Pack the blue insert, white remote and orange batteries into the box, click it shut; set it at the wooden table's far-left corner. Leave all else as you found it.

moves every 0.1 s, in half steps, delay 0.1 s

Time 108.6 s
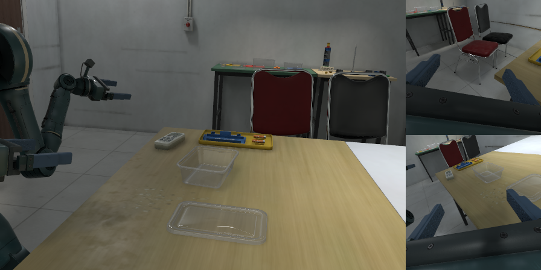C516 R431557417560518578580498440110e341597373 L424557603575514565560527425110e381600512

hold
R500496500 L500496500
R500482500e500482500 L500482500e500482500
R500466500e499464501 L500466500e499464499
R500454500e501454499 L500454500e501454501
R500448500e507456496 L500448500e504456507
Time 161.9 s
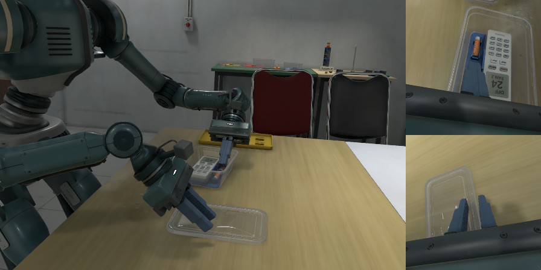C516 R506586407571570500481519404019e395560391 L514587488479567429404502529000e470556577

L497542503507500501500
L497528503
L499514501506500500500
L500500500503500500500
L499478501
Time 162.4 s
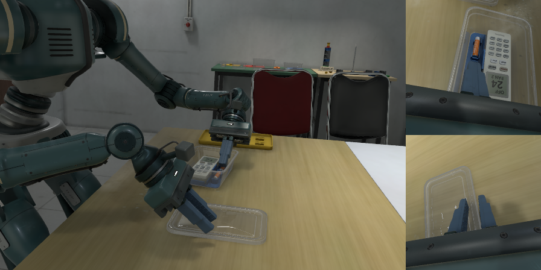C516 R507586406571571500481519404019e395560391 L514587488479567429405502530000e470556577

L499452504506498500500
L496432516507498498500
L492430531506500497500
L490446560503500494500e487482548
L487468581500500492520e469484567
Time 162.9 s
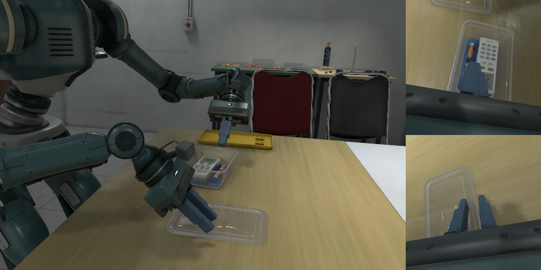C516 R507586406571571500481519404019e395560391 L512571495481570431404503529000e471551585

L484480592497500492500
L484482595497500492500
L484482595498502490500
L484482595498502490500
L484482595498500490500
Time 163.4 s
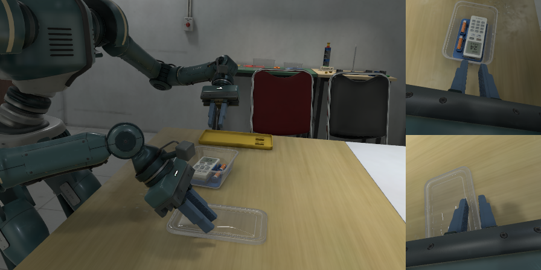C516 R507586406571571500481519404019e395560391 L508566518487570430405511529020e461544603

L485482591497500492500
L488486574498500493500e453452549
L491490553500500494500e465468531
L495496528e483482515
hold
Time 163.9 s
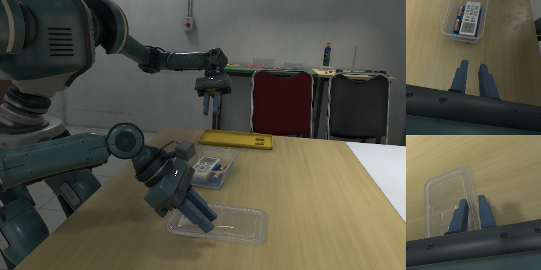C516 R507586406571571500481519404019e395560391 L505562538492570429406518528020e448531618

hold
hold
R509512505499500499500
R517524511
R516528509
R509526503
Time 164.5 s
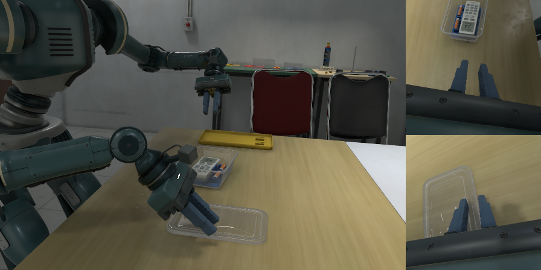C516 R508589408571570499481518404019e396561393 L505563538492570429406518528020e447530619

R503516500500498500500
hold
R499506499500500500497
hold
R500506500500500503497
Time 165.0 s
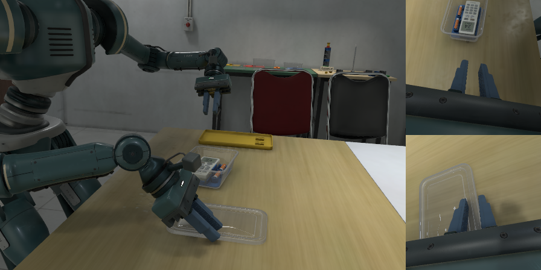C516 R510591408572570500482518403017e397562394 L505563538492570429406518528020e447530619

R500506500500500503500
R499506499500500500497
R499506499
R499506499500500503497
hold
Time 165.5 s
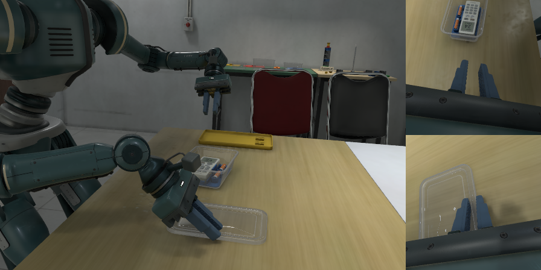C516 R510591408572569500482518403011e397562394 L505563538492570429406518528020e447530619

hold
hold
R499480499
R499450499
R501422501
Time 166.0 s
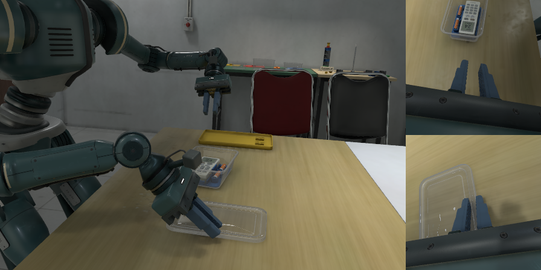C516 R510588408571570500482518403011e397561393 L505563538492570429406518528020e447530619

R502418510500496500500
R505428530500484500500
R508448549500472500500
R509474563500466500500
R509492569500464500500
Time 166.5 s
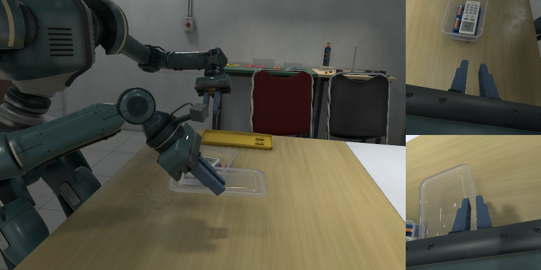C516 R511570418570570512499518402011e404556390 L505563538492570429406518528020e447530619

R509500569500462500500
R509500569501462499500
R509500569501464499500
R507500568500464500500
R506500569500464500500
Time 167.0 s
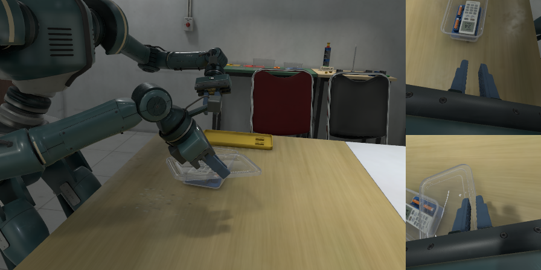C516 R513570434563570533530518406011e410555391 L505563538492570429406518528020e447530619

R507500568500464500500
R506500569501462501500
R506500566501462501500
R506500566500464500500
R506500566500464500500
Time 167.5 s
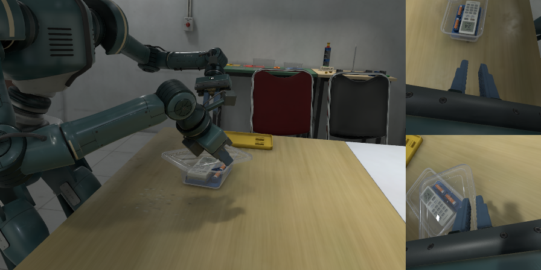C516 R515570453547570553560518422011e421553396 L505563538492570429406518528020e447530619

R506500566500464500500
R504500565500464500500
R504500565500464500500
R504500565500464500500
R504500565500462500500
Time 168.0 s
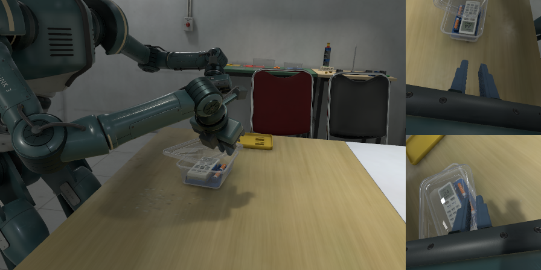C516 R516570471527570566583518447011e433550405 L505563538492570429406518528020e447530619

R503500561501464499500
R503500549500472500500
R502500535500480500500
R501498520500488500500
R500500506
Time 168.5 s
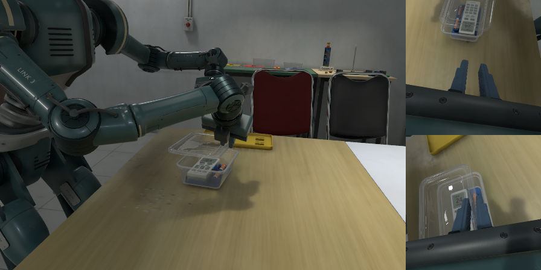C516 R517570485508569571594518471011e444546417 L505563538492570429406518528020e447530619

hold
hold
R514514497
R525528491499500499500
R521534492
R511532497
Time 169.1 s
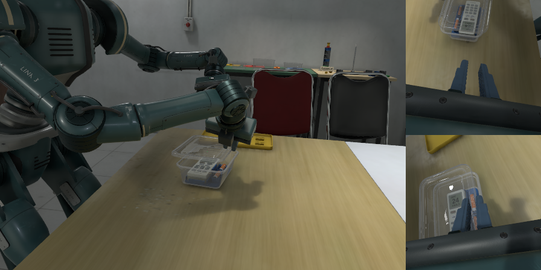C516 R520573484508570571594518472011e446544419 L505563538492570429406518528020e447530619

R504524498
R501516499
hold
hold
hold
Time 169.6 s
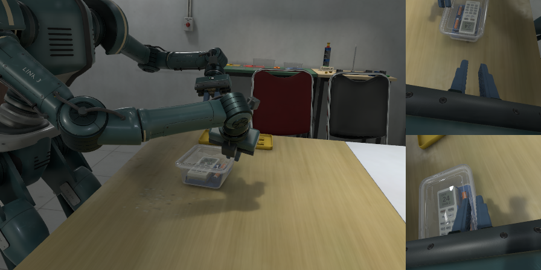C516 R521579483508570571594518472011e446545421 L505563538492570429406518528020e447530619

R500500500500500500507
hold
hold
hold
R500494500
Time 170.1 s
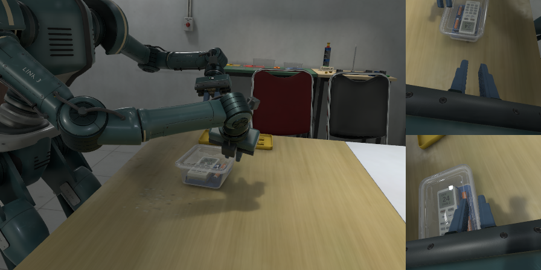C516 R521579483508570571594518472018e446545421 L505563538492570429406518528020e447530619

R500484500
R501476499
R501474499e501496499
R493482502497500497497e496504496
R478494509490500496500
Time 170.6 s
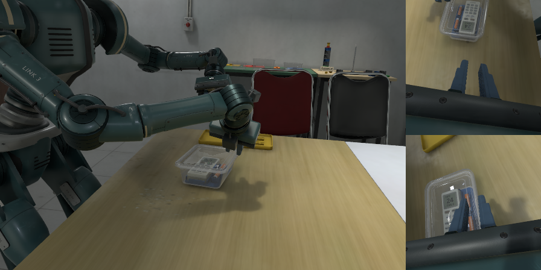C516 R521574483508570571594517472018e446544420 L505563538492570429406518528020e447530619

R464500512481498493497
R451502517476498491497
R447506516474498489497
R449510515474498489497
R465518511481498493500
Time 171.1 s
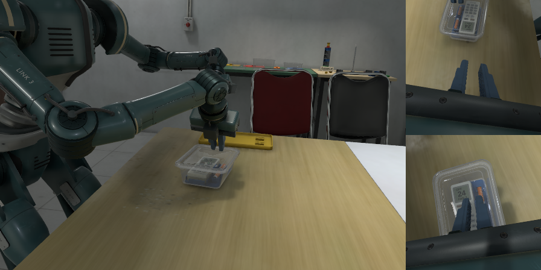C516 R510574487514582556596504471008e442546415 L505563538492570429406518528020e447530619

R483528506491498497497
R496536502
R499534499
R500534497
R499546499
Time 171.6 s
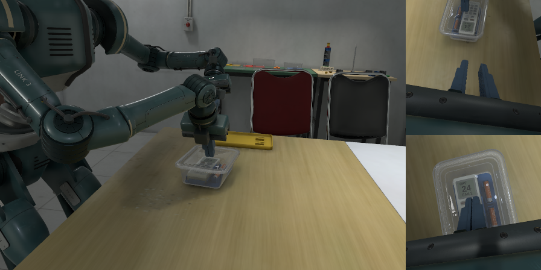C516 R507580488516584552596499472000e440548414 L505562538492570429406518528020e447530619

R499550499
R499552499
hold
hold
R499526499 L498504479
R500498497 L490508455
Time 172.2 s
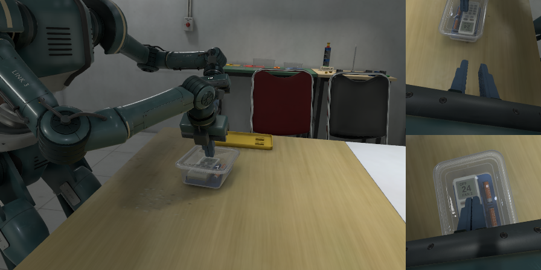C516 R507580488517583553596498472000e440549414 L504562538492570429406518528020e447530619

R497462492e508486497 L484512433
R494428480e508478486 L477512420
R483432451 L474512412
R477456423 L474514412
R471474406 L475514410
